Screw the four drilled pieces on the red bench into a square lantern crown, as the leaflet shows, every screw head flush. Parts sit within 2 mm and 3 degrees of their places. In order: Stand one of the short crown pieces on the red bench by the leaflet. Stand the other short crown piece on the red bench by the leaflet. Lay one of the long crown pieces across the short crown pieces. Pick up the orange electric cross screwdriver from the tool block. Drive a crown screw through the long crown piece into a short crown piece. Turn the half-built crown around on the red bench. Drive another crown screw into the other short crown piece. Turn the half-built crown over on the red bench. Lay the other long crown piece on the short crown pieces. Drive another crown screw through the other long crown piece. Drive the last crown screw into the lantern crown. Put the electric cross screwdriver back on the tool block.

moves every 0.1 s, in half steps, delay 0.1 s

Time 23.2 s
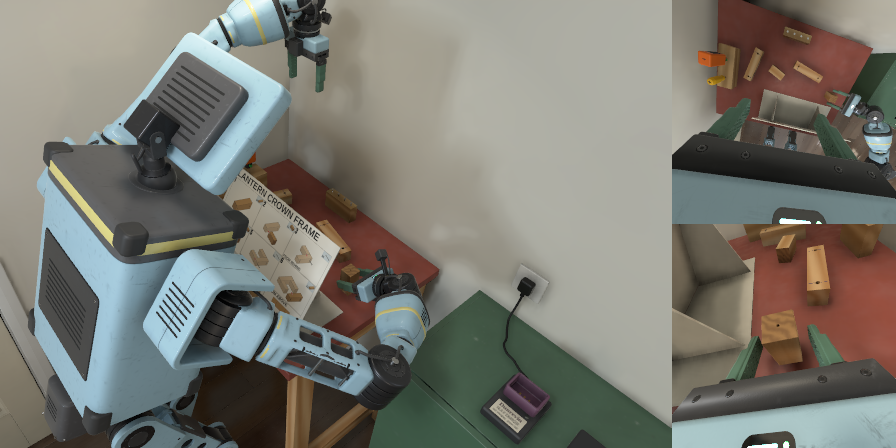C541 R527759495441550564574501567064e536714388 L490645556504600503571499430083e427624524

L500570497503476497500e446482537
R501500501 L497586497504472496500e447492544
L496594499504470496500e456506549
L497602497506470497500e468524555
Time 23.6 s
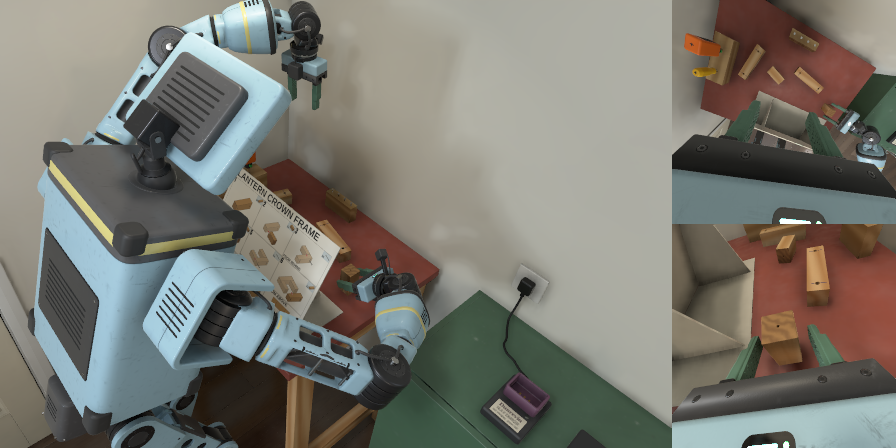C541 R527759495441550564574501567064e536714388 L490661555505600507583499444064e416620531

L497602497506470497500e476532554
L496606496504470498500e486542553
L496602496504470496500e491546550
L496602499506470497500e498548542
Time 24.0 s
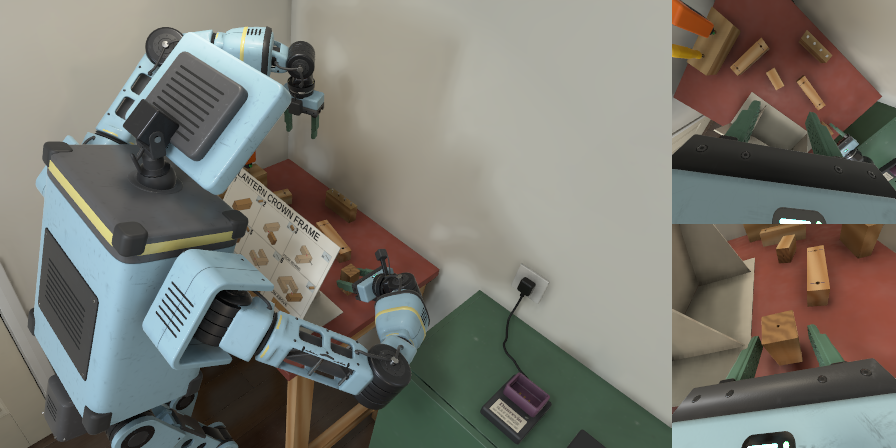C541 R527759495441550564574501567064e536714388 L489686555505599512594499467064e410629545

L496602499504470498500
L496602496504472498500e509542525
L494604497506472500500e513542521
L494604497506470500500
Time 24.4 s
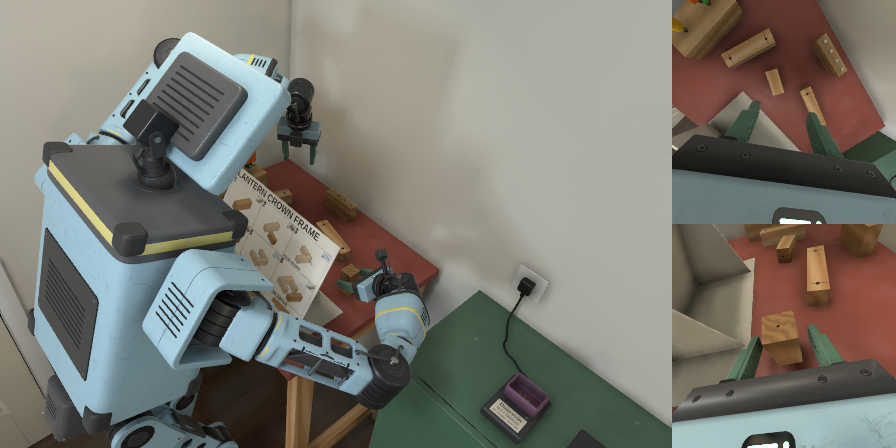C541 R527759495441550564574501567064e536714388 L488708555502599517599500488064e412638551

L494602497507470498500e522542512
L493604499506470500500e523550514
L493602499506468500500e527550509
L494600497506468500500e529564511
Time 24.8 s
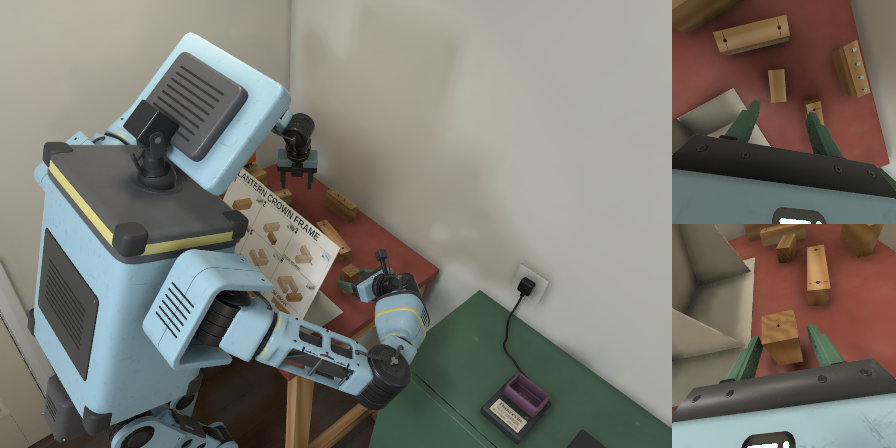C541 R526759495441550564574501567064e536714388 L487728554499598521600499508064e416646553

L494600495507468501500e529566508
L496584499506472500500e527554501
L496566499504478501500e517550502
L499538499503486500500e507536504
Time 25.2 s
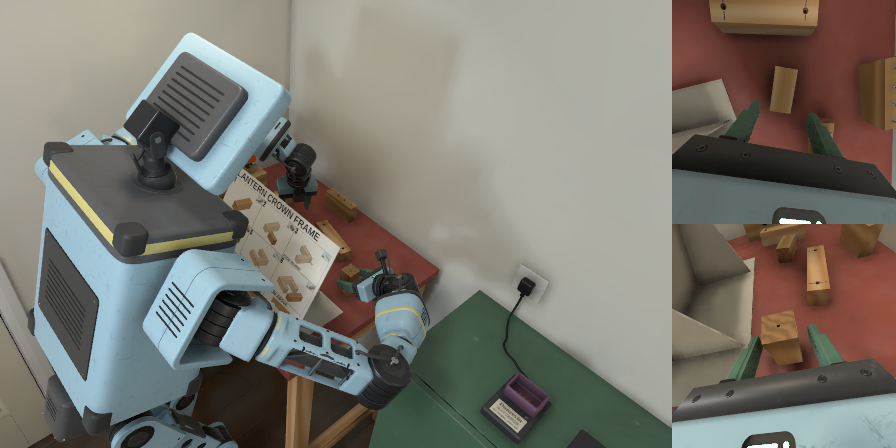C541 R527759495441550564574501567064e536714388 L486748554493597524595500530064e422659554

Le502520504
L499504499
hold
hold
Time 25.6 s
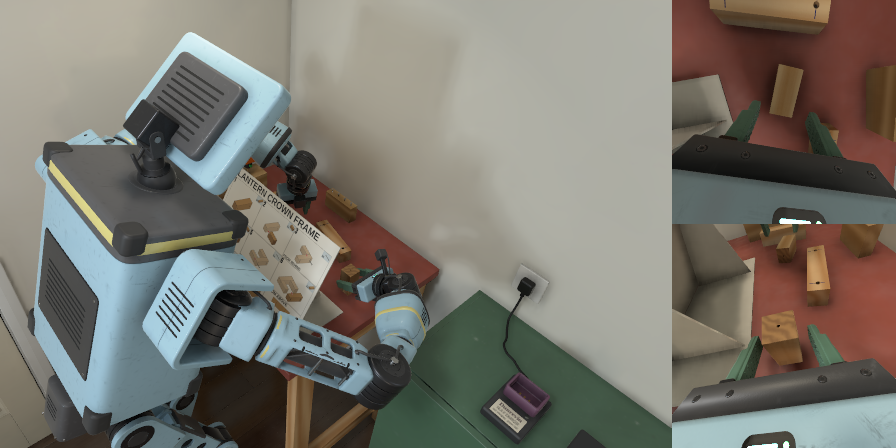C541 R526759495441550564574501567064e536714388 L486751554492597524594499534064e423664554

L497516506
L495536511
L492552517
L493558516500498500500
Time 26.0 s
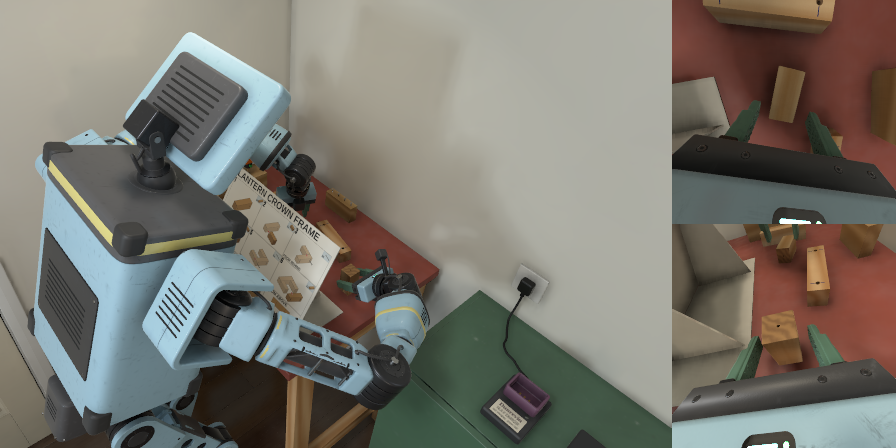C541 R527759495441550564574501567064e536714388 L485756555492597524594499534064e423666555

L495550511
L496532507
L499514504
hold
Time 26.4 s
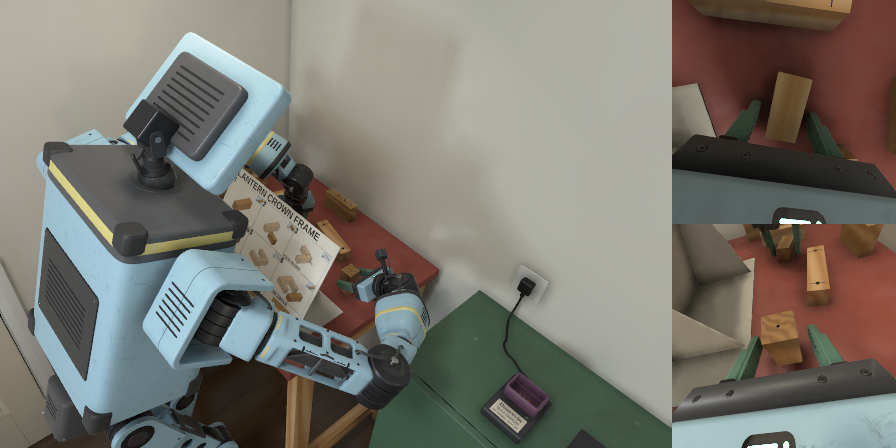C541 R527759495441550564574501567064e536714388 L484765558492597524594499535064e424672555

hold
L500500500500502500460
L500500500500500500460
L500500500500500500460
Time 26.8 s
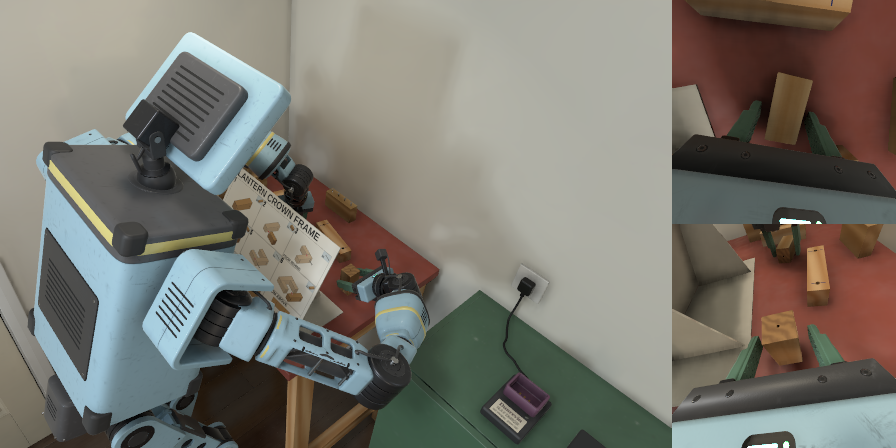C541 R527759495441550564574501567064e536714388 L484765558492597524594499534047e424673555

L500500500500500500460
L500500500500500500490
L500500500500500500490
L500500500500500500490
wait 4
L500476500
L503448497497498500500
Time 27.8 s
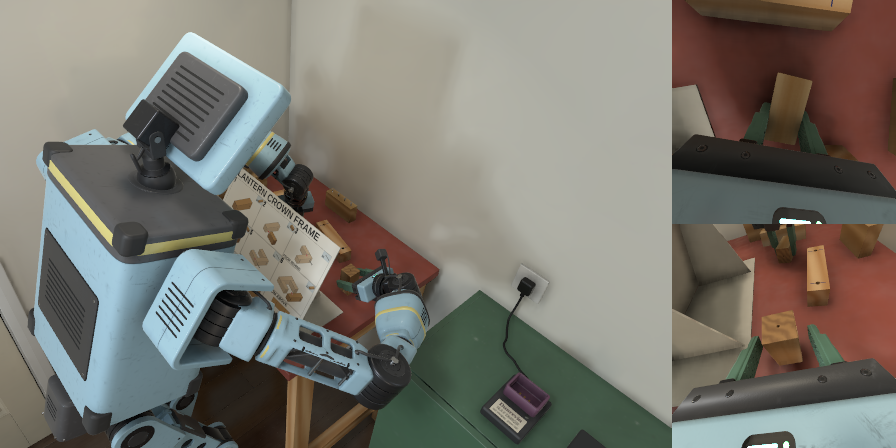C541 R527759495441550564574501567064e536714388 L484765558492597524594500534037e424672556

L508422488487496496500
L512414476476494491500
L516416468469492487500
L519426466466492487500
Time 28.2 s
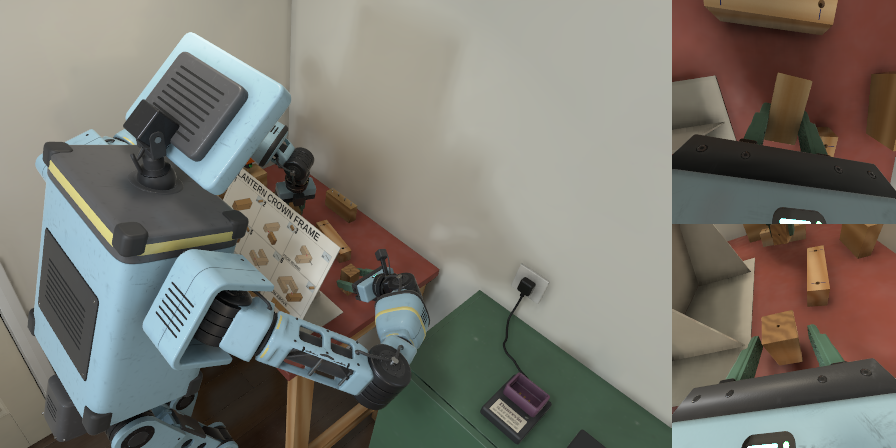C541 R527758495441550564574501567064e536714388 L486751555495599515593499537037e419666558

L520434464466492487500
L522440463466490484500
L523450461466490484500
L523458461466490484500
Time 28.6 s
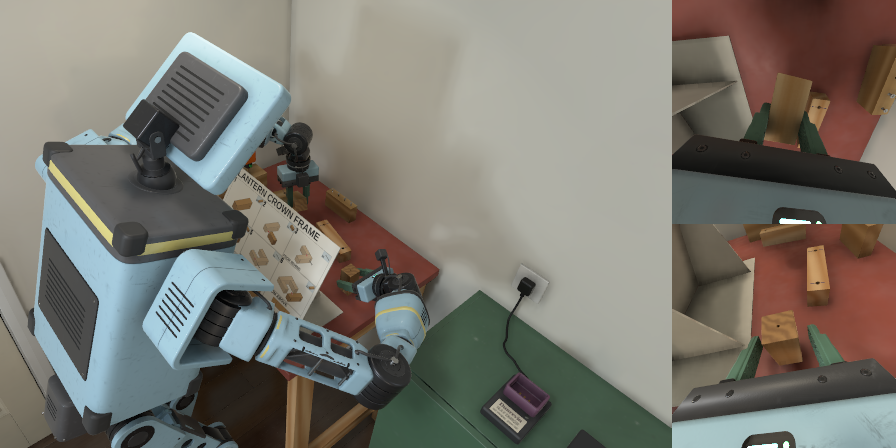C541 R527759495441550564574501567064e536714388 L491734546507599487590499544037e411664562

L523466461467490483500
L523474461467492483500
L524482460467492483500
L526488461468490481500
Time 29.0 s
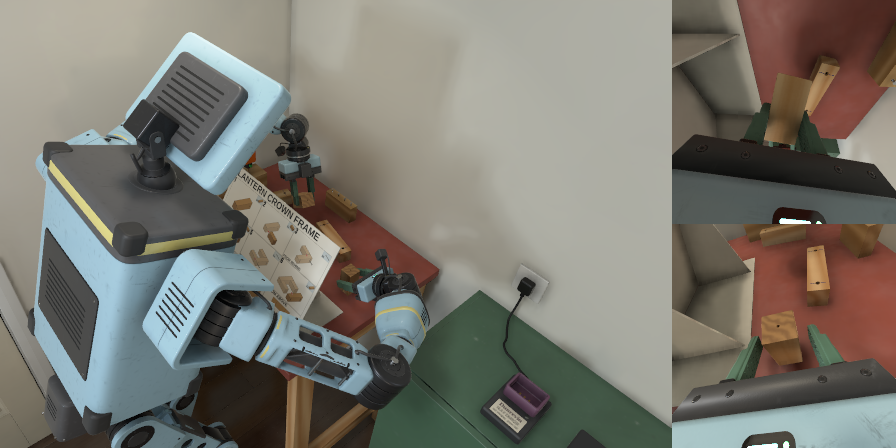C541 R527759495441550564574501567064e536714388 L496728538521591464587500549037e408669564

L526496461468490481500
L524504463467492480500
L524514463468492478500
L523522464468490478500
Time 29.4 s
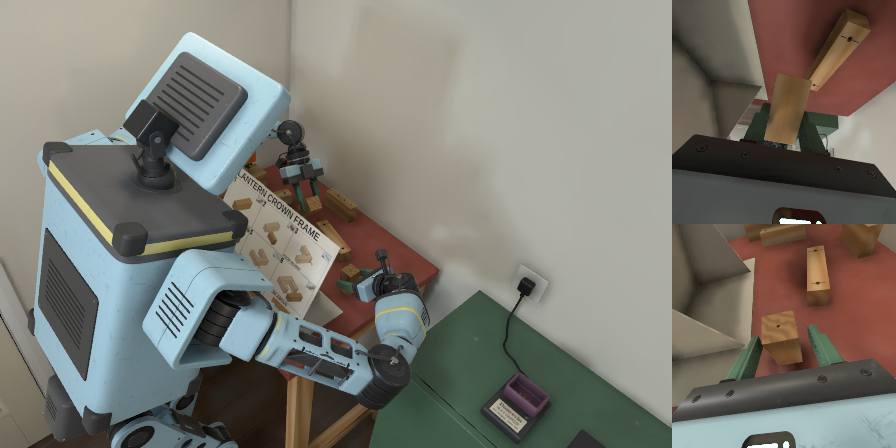C541 R527759495441550564574501567064e536714388 L500727530534578448584500555037e406676565

L523530464468490478500e487562502
L523536467470490477500
L522544468471490478500
L520552470471490478500
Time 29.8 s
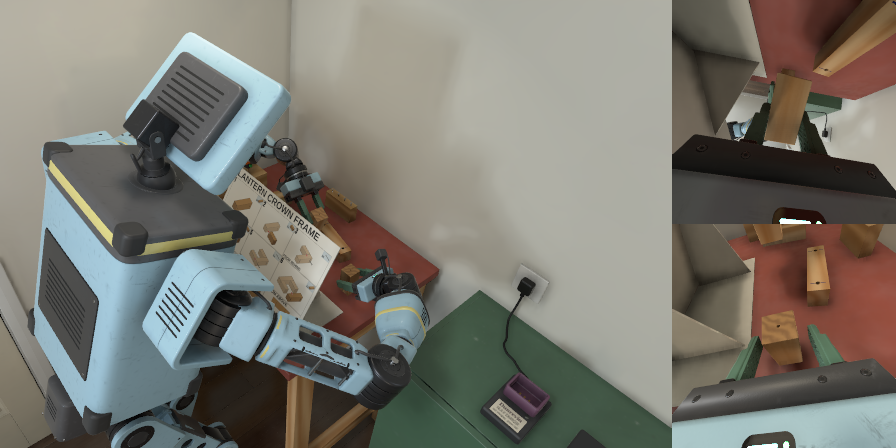C541 R527759495441550564574501567064e536714388 L506733523549558435580500560037e403690566

L520560470471492475500
L520562473472492477500
L515554478478492482500
L510538487485494486500
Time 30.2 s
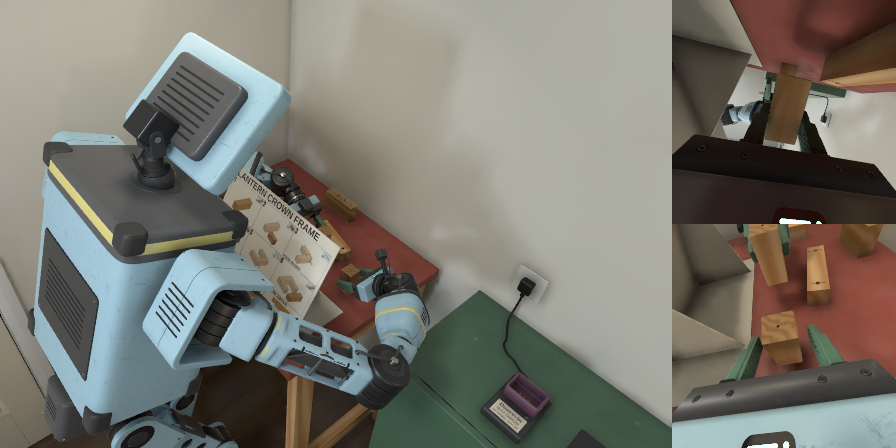C541 R527759495441550564574501567064e536714388 L510747516562532429575500566037e401716558

L504520493
hold
hold
hold
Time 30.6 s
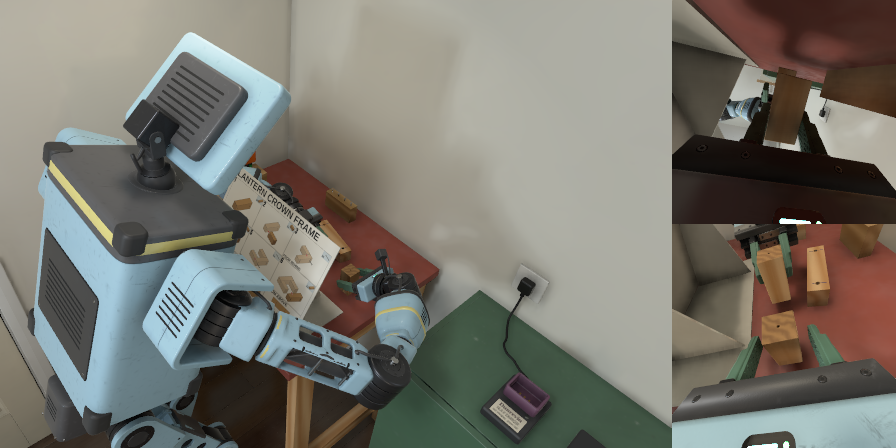C541 R527758495441550564574501567064e536714388 L511751515565526428574500567037e400720556

L499514499
L497528500499500501500
L497530500
L500520500
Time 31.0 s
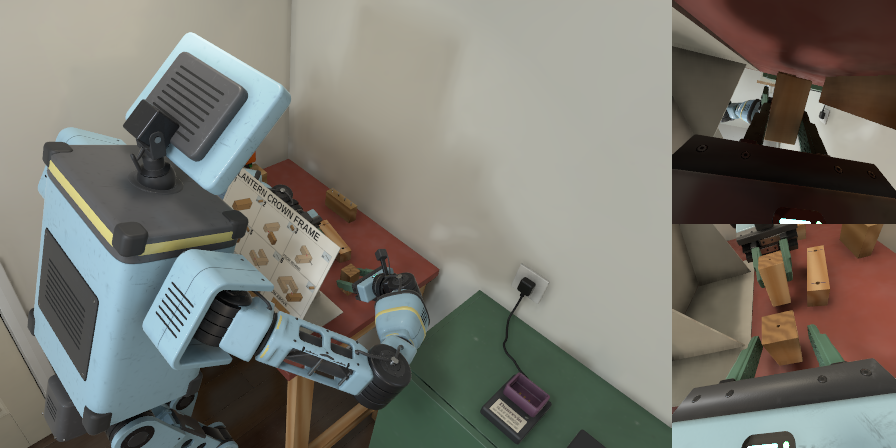C541 R527759495441550564574501567064e536714388 L511755515565526428574500567037e401722555

L500510500
hold
L499502499
hold
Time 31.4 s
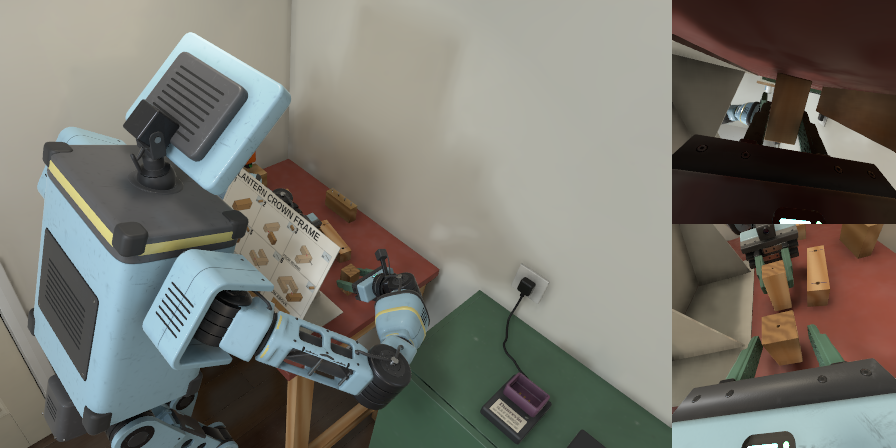C541 R527759495441550564574501567064e536714388 L511756515565526428574500567037e401723554

L499502499500500500527
hold
hold
hold
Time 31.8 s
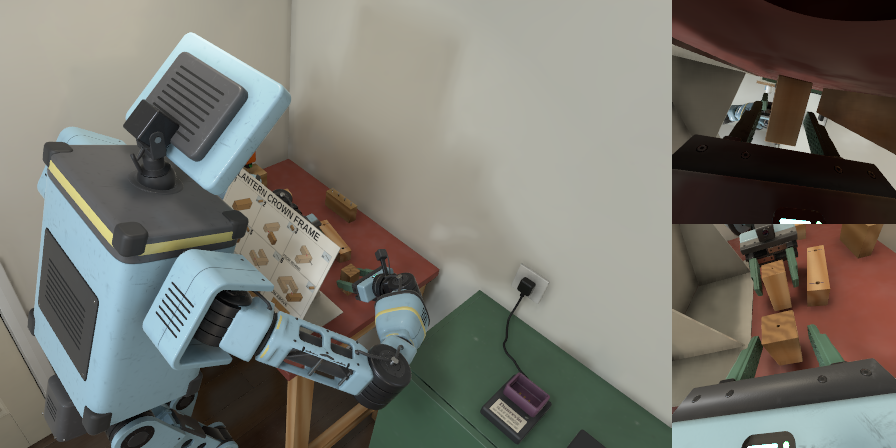C541 R527759495441550564574501567064e536714388 L511757515565526428574500567064e401723554

hold
hold
L493478510
L485454519
L474436530501504501500
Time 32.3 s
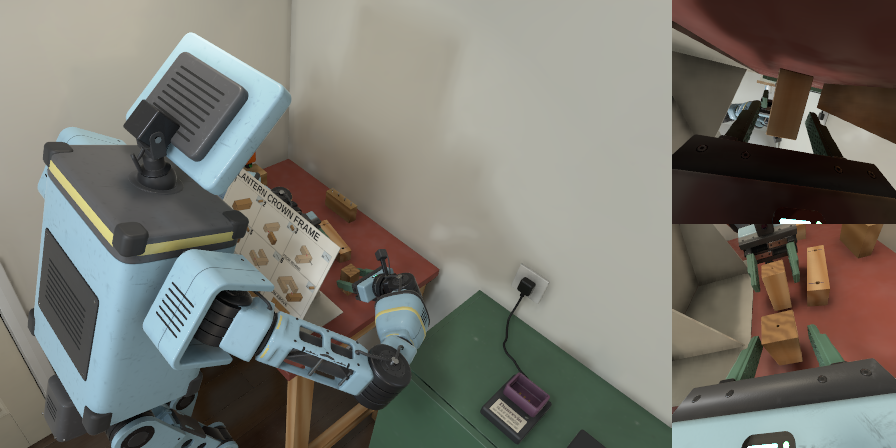C541 R527759495441550564574501567064e536714388 L509752517565526429574500567064e398720557

L468436533504510504500
L470460535510520507500e501448525
L473490532513530510500
L475504532516534509500
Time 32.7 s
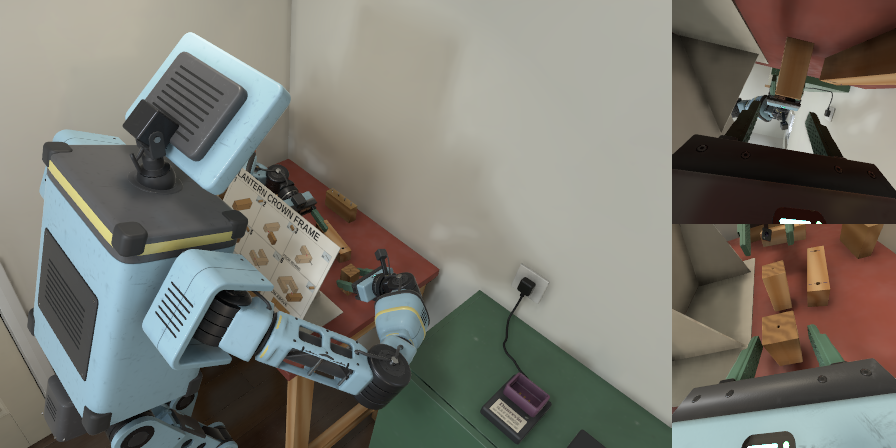C541 R526758495441550564574501567064e536714388 L503743523556532424581500559064e396712561

L474506530516534509500
L473506532517534508500
L471506536517534508500
L473506538519532507500
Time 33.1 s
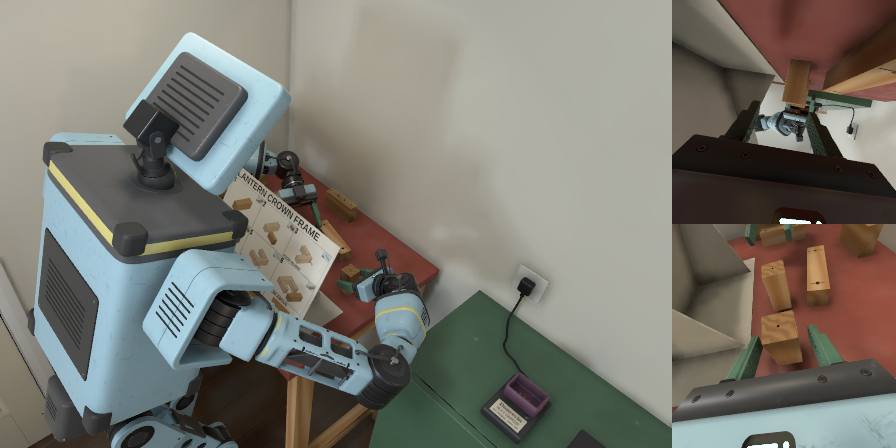C541 R527759495441550564574501567064e536714388 L498744530533544417593500537064e404706561

L473508538520532505500
L471506539518534504500
L470506540518534504500
L471508542520532502500
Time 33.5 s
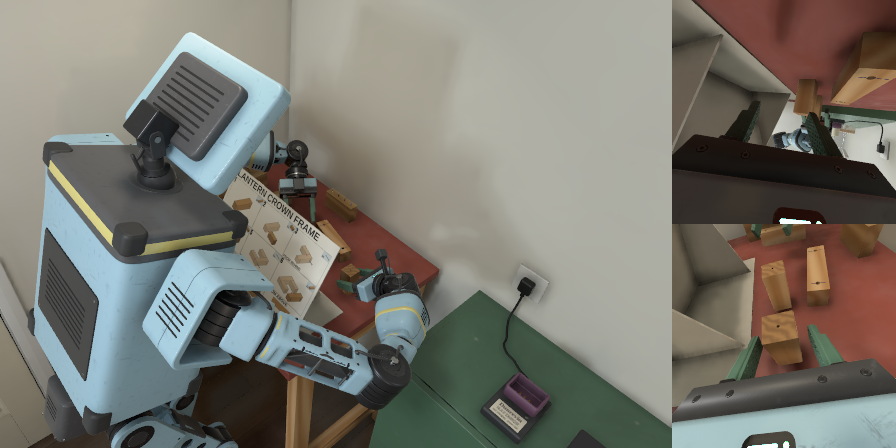C541 R527759495441550564574501567064e536714388 L490746540509558419599500511064e414700559

L471506542520532499500
L471506542520534499500
L472506545520534499500
L473506546520534497500
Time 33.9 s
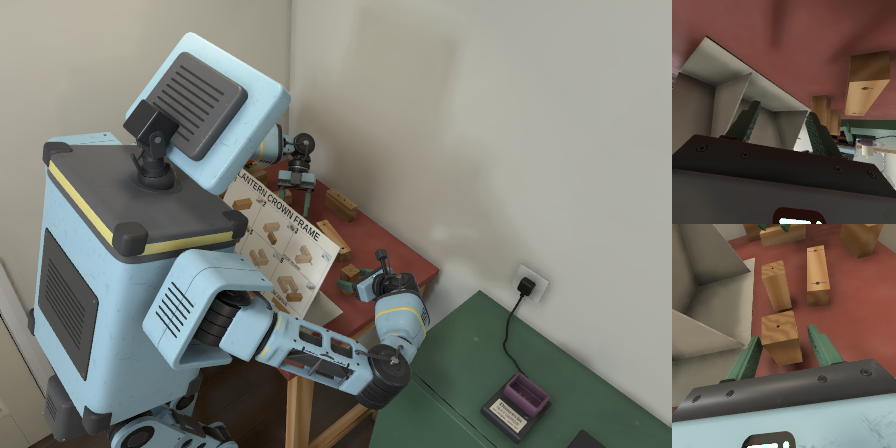C541 R527759495441550564574501567064e536714388 L484747549490569428599499486064e421695556

L473506546520532497500
L474506545518532495500
L474506545517534494500
L474506545518534492500
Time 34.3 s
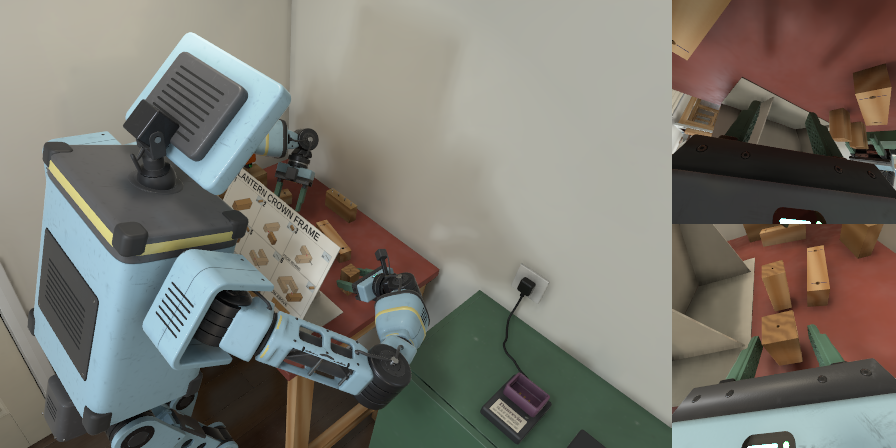C541 R527759495441550564574501567064e536714388 L479748559478579442593499462064e424692555

L474504545518532492500
L476504546517532491500
L477504544517532488500
L479504543517534488500
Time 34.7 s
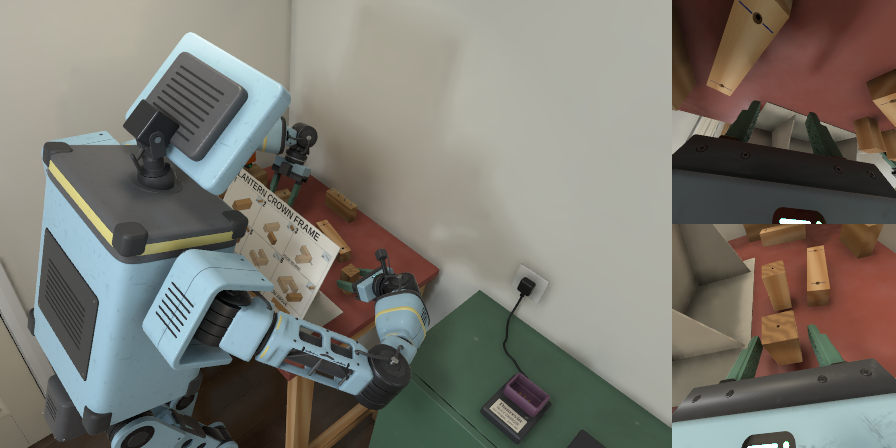C541 R527759495441550564574501567064e536714388 L473749568472587460581499441064e421689557

L479504543514534488500e475478518
L481504543512532487500
L481504540514532485500
L483504539512532484500
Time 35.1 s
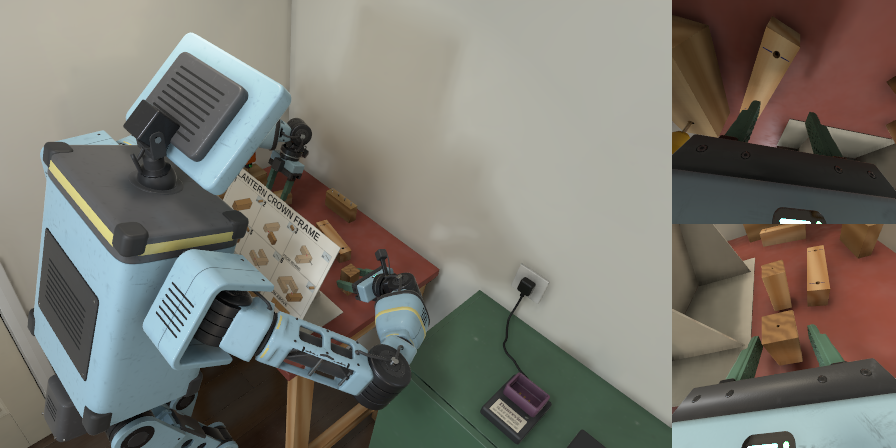C541 R527759495441550564574501567064e536714388 L469750577472593476564499423064e414685561

L485502536511530486500
L489502529508524488500
L493500519505516491500
L496500510503508497500
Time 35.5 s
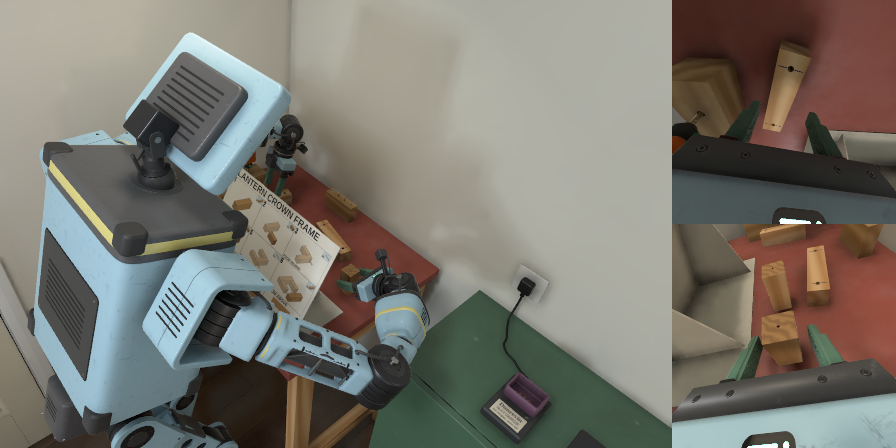C541 R527759495441550564574501567064e536714388 L466751583477597487548499413064e408683565

hold
L500500500500500500500
hold
L499504499
L496518499
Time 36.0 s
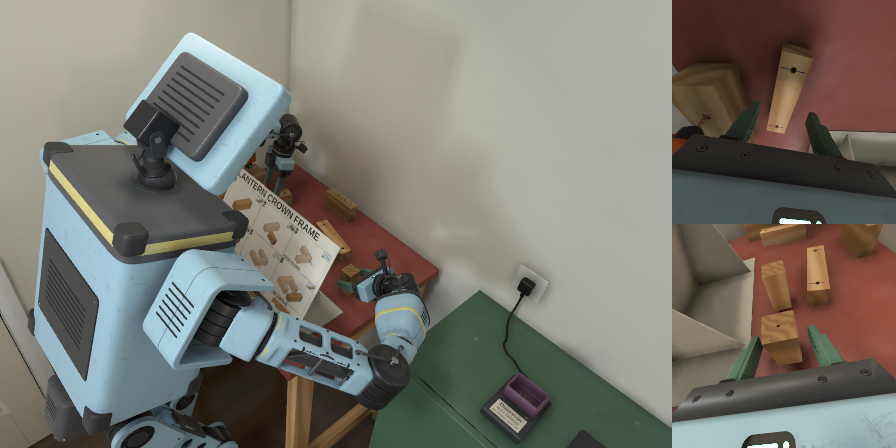C541 R527759495441550564574501567064e536714388 L466751584478597488547500412064e407683565

L490538496
L487554493
L486560492
L488550492
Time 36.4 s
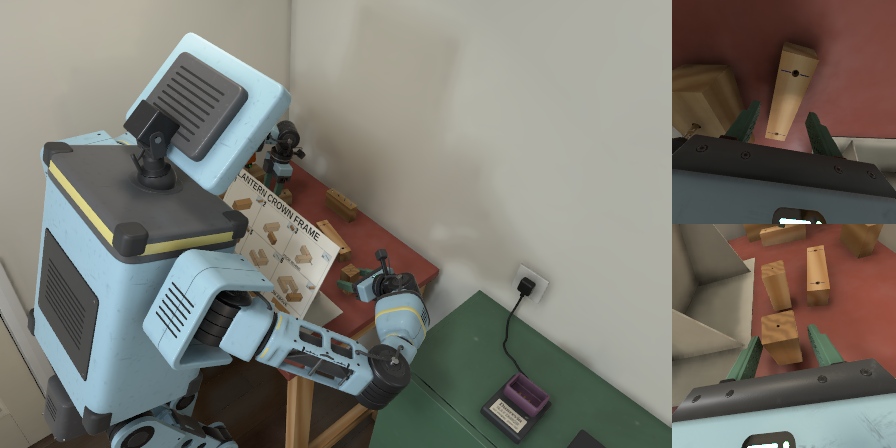C541 R527759495441550564574501567064e536714388 L464759583477597487547500412064e406688565

L491534495
L496516499
hold
hold
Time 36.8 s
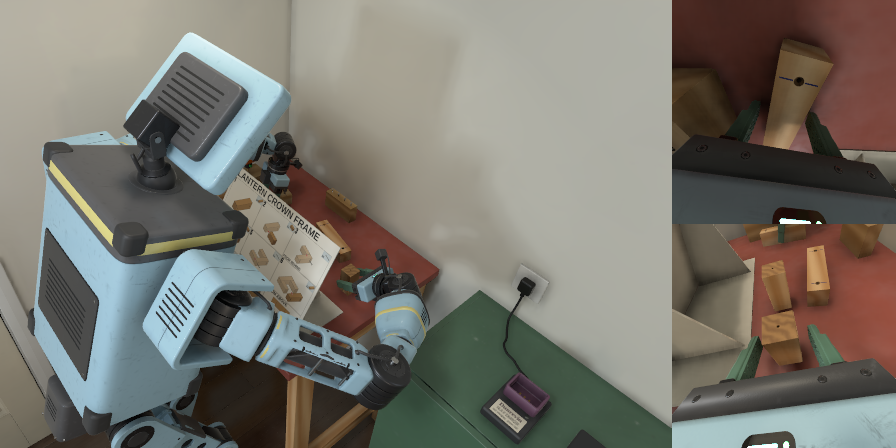C541 R527759495441550564574501567064e536714388 L463766582477597487548500412064e405691565

L500500500500500500460
L500500500500500500460
L500500500500500500460
L500500500500500500460
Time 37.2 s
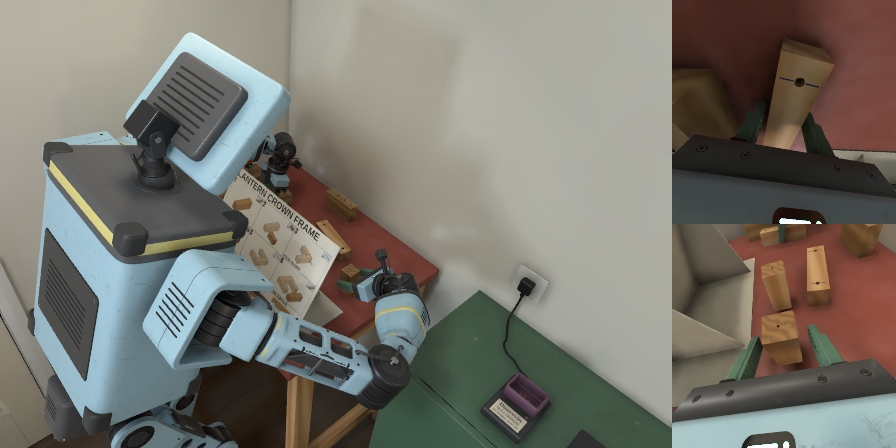C541 R527759495441550564574501567064e536714388 L463766582477597487547500412043e405691565

L500500500500500500490
L500500500500500500490
L500500500500500500490
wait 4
L500478500
L503454497500496500500
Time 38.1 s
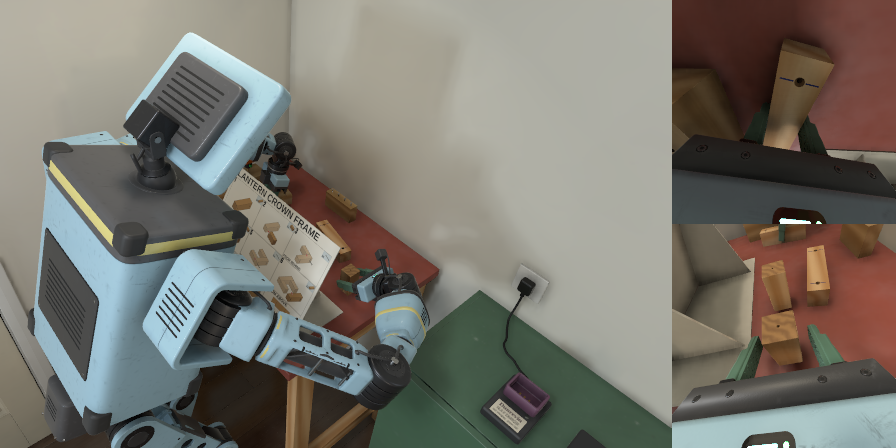C541 R527759495441550564574501567064e536714388 L463764582477597488547500412037e405690565

L516442483500486500500
L527446465499474501500
L538456456499468501500
L541464454500464500500
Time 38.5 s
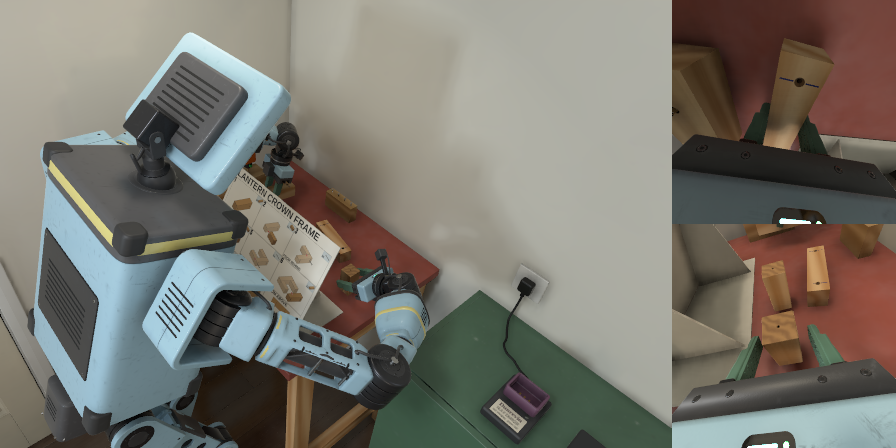C541 R527758495441550564574501567064e536714388 L468753576479597484561500421037e406685565

L543472452500464500500
L544472451500464500500
L544474451500464500500e522486491
L547476448499464499500e524484489
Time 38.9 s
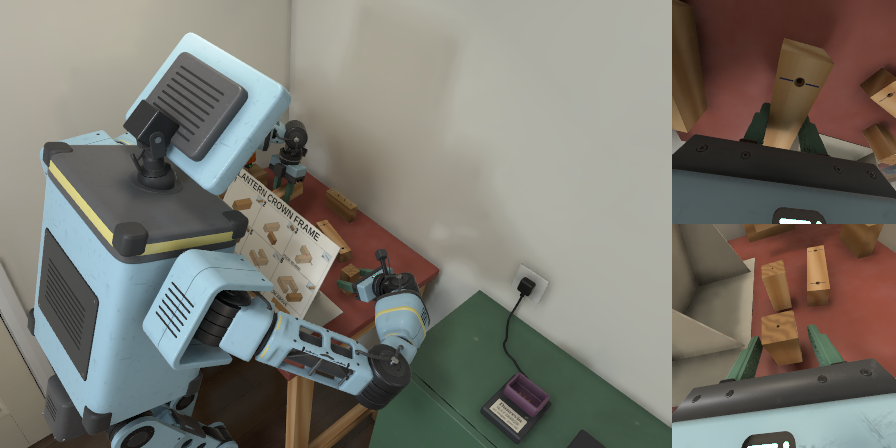C541 R527759495441550564574501567064e536714388 L477747565484597479580500440037e411683563

L547478448499464499500
L547480448500464500500
L549482448500464500500
L551482446500464500500
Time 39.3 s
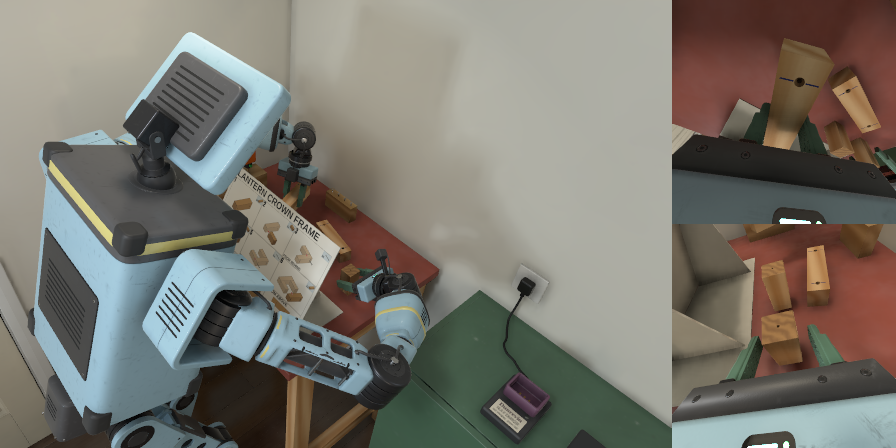C541 R527759495441550564574501567064e536714388 L487743554491596475593500464037e416681560

L549482448500464500500
L548484446500464500500
R500500500 L548488446500462500500
L549490445500462500500
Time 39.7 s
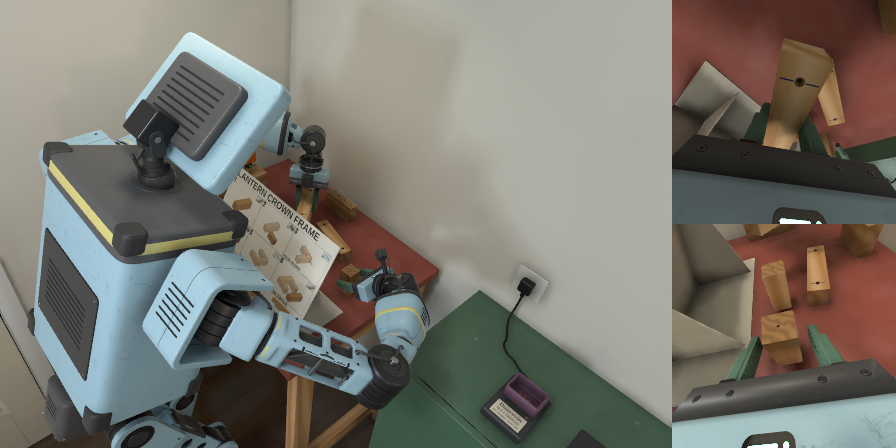C541 R527759495441550564574501567064e536714388 L498740543497596474600500491037e423680556

L549490448500464500500
L549492448499464499500
L548496449500464497500
L548498449501464499500
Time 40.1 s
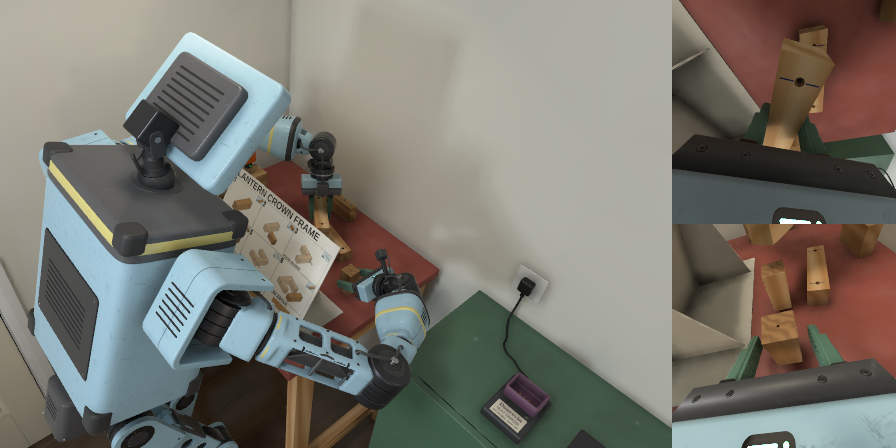C541 R527759495441550564574501567064e536714388 L508738533504596473599500515037e428679553

L547498451500464500500e533490471
L545500452500464500500
L544502454500464500500
L543504455500464500500
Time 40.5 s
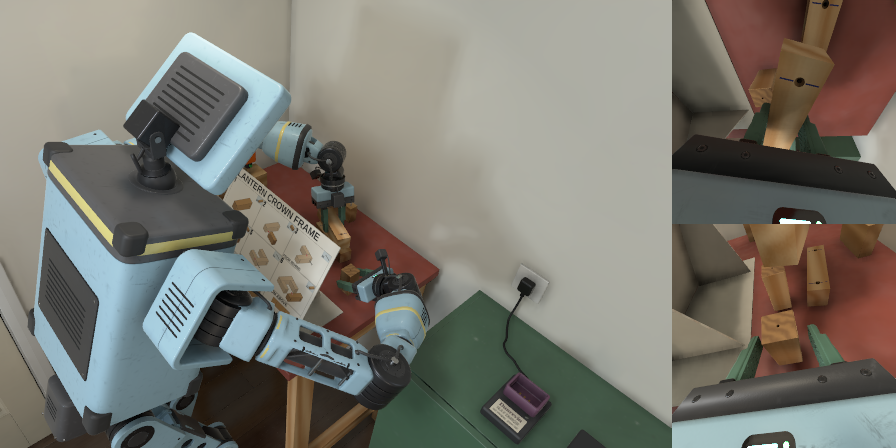C541 R527759495441550564574501567064e536714388 L517738522511596476591500541037e435678547

L540508458500464500500
L537508461500466500500
L529506469500474500500
L519504480501482499500
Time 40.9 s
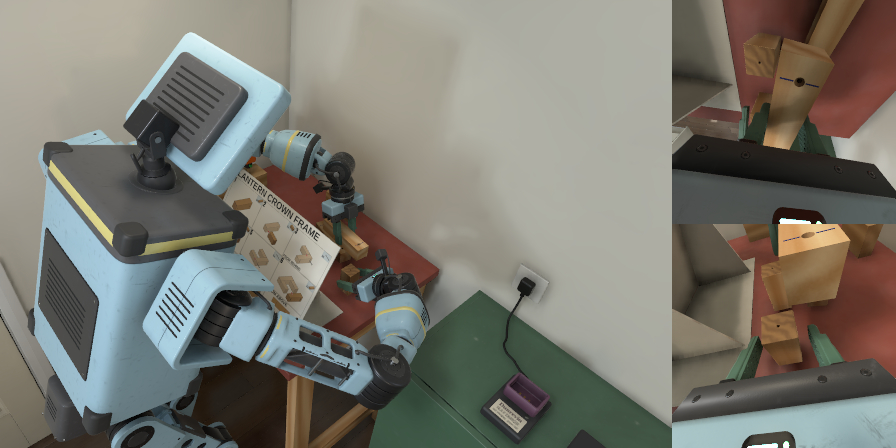C541 R527759495441550564574501567064e536714388 L527740512516596479577501564037e442678538

L510502490
hold
hold
hold
L486504489
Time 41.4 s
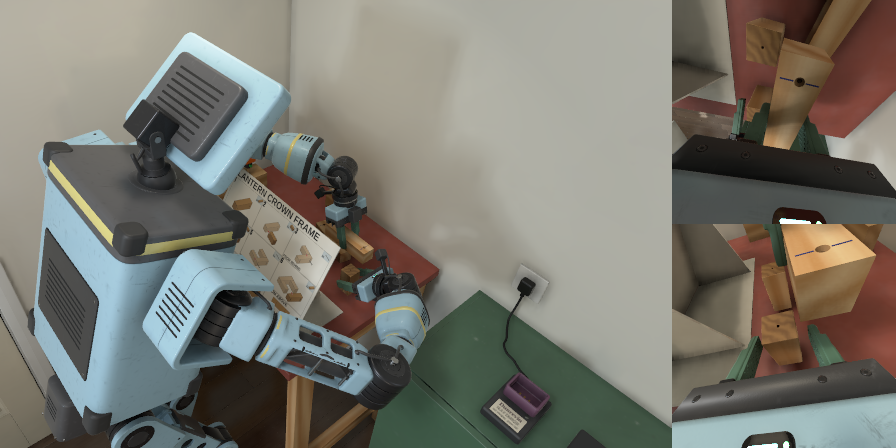C541 R527759495441550564574501567064e536714388 L528740511518596480574500567037e443678537

L471510475
L464516468
L465520467
L478522479
